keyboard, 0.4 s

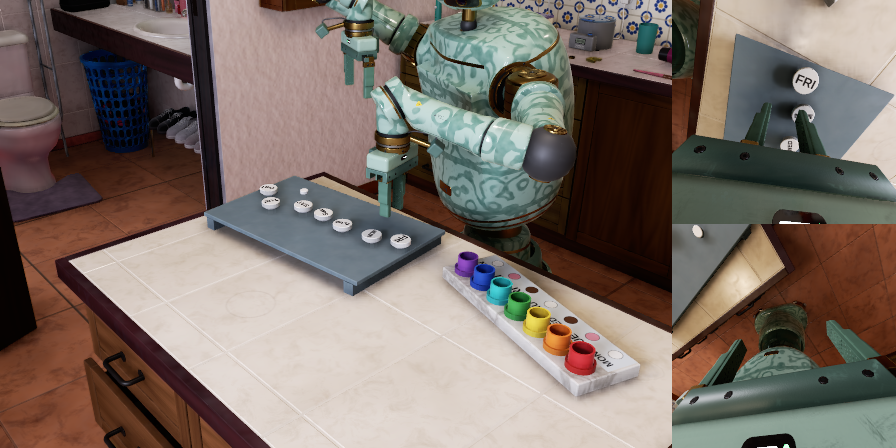R 48 477 1692, 0 100 0, -34 0 94, 110. L 102 603 1291, 0 100 0, -60 0 -80, 34. Base. Camera 701, 0 44 90, 100 1 0

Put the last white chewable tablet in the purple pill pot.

L> a59 f4 w70
